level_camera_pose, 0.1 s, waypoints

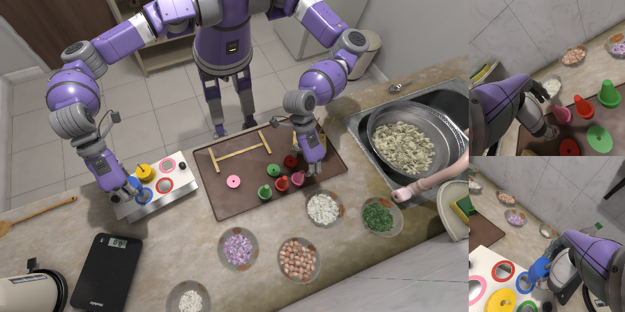R -308 641 222, 1 100 0, 46 -1 -89, 42, tips 16 15 124, 24 72 125, 6 73 125, -10 43 55. L 211 727 324, 0 100 -1, -52 0 85, 61, tips 15 -9 124, 24 -85 125, 6 -84 125, -10 -40 66. Base. Camera 855, -2 90 44, 100 2 0
R423660306501600500546499411042t500500500i500500500m500500500r500500500 L553682331500600499448500585061t500500500i500500500m500500500r500500500 B500500500

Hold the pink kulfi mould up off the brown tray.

R423660306502600500546499411028t503533491i498483495m500484494 L554682327500600499437500578061m500499500
